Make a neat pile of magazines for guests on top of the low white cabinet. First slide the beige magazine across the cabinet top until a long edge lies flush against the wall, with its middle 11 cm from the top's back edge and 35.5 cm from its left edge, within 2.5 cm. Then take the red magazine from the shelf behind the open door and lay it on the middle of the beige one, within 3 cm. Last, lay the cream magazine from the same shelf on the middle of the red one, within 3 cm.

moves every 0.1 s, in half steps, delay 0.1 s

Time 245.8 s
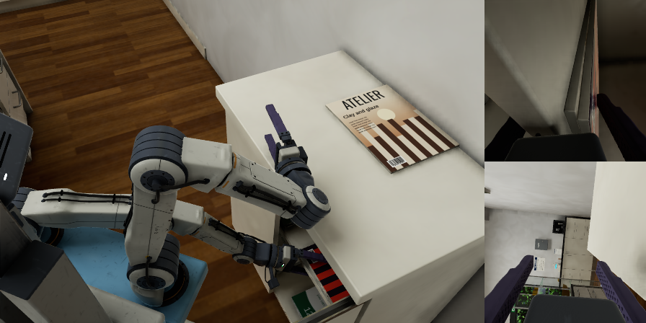C547 R513651422475500597500600500080e464615359 L559764387596525489525403497080e443699392

L496518500
L486518499
L472518500
L455520498
L442520499
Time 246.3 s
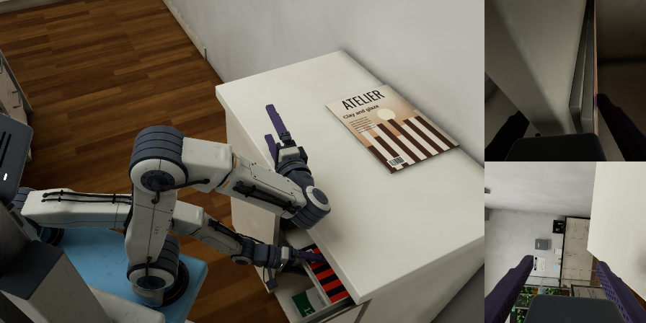C547 R513651422475500597500600500080e465615359 L556764386597523489523403497080e443697392

L433520500
L427520498
L426520499
L427520498
L437520499
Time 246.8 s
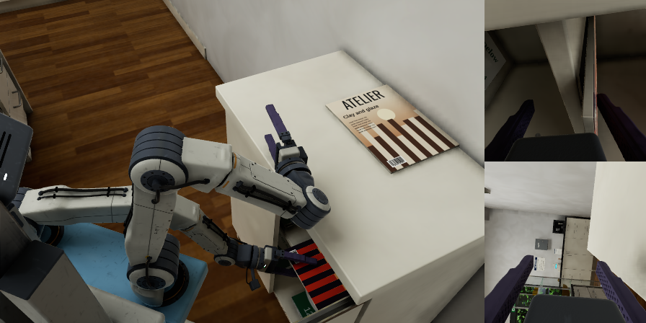C547 R513651422475500597500600500080e465615359 L543764386597523489523403498080e443687392

L449520500
L465520499
hold
hold
hold
